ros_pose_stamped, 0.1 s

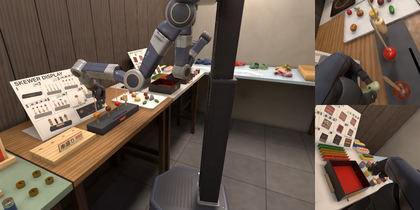R 41 -560 253, 15 -31 -94, 40 -85 34, 96, tips 15 -12 123, 21 106 124, 4 106 125, -13 107 122, -28 104 102. L 508 59 91, -10 11 -99, 3 99 10, 5, tips 15 -32 124, 16 -59 125, 7 -45 63, -10 -42 56, -22 -42 51. Base. Camera 40 967 497, 16 -91 -39, -99 -17 -1
right_pose: {position: {x: 0.0409, y: -0.5600, z: 0.2531}, orientation: {x: 0.961, y: 0.213, z: 0.038, w: 0.170}}
right_gripper: {position: 0.0960}
right_thumb: {thumb_x: 0.0150, thumb_y: -0.0121, thumb_z: 0.1231}
right_index: {index_x: 0.0211, index_y: 0.1057, index_z: 0.1242}
right_middle: {middle_x: 0.0040, middle_y: 0.1063, middle_z: 0.1253}
right_ring: {ring_x: -0.0125, ring_y: 0.1067, ring_z: 0.1216}
right_little: {little_x: -0.0281, little_y: 0.1044, little_z: 0.1022}
left_pose: {position: {x: 0.5080, y: 0.0586, z: 0.0912}, orientation: {x: -0.011, y: -0.997, z: -0.052, w: 0.048}}
left_gripper: {position: 0.0048}
left_thumb: {thumb_x: 0.0151, thumb_y: -0.0323, thumb_z: 0.1242}
left_index: {index_x: 0.0156, index_y: -0.0592, index_z: 0.1254}
left_middle: {middle_x: 0.0068, middle_y: -0.0450, middle_z: 0.0630}
left_ring: {ring_x: -0.0097, ring_y: -0.0420, ring_z: 0.0563}
left_little: {little_x: -0.0220, little_y: -0.0421, little_z: 0.0510}
base: {forward: 0.0000, left: 0.0000, turn_left: 0.000}

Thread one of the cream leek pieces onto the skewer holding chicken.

right_pose: {position: {x: 0.0409, y: -0.5600, z: 0.2531}, orientation: {x: 0.961, y: 0.213, z: 0.039, w: 0.170}}
right_thumb: {thumb_x: 0.0149, thumb_y: -0.0120, thumb_z: 0.1231}
left_pose: {position: {x: 0.5072, y: 0.0685, z: 0.1127}, orientation: {x: 0.063, y: -0.995, z: -0.051, w: 0.056}}
left_gripper: {position: 0.0000}
left_thumb: {thumb_x: 0.0171, thumb_y: -0.0433, thumb_z: 0.1212}
left_index: {index_x: 0.0171, index_y: -0.0490, index_z: 0.1221}
left_middle: {middle_x: 0.0067, middle_y: -0.0450, middle_z: 0.0630}
left_ring: {ring_x: -0.0107, ring_y: -0.0429, ring_z: 0.0554}
left_little: {little_x: -0.0217, little_y: -0.0421, little_z: 0.0509}
base: {forward: -0.0001, left: 0.0000, turn_left: 0.000}
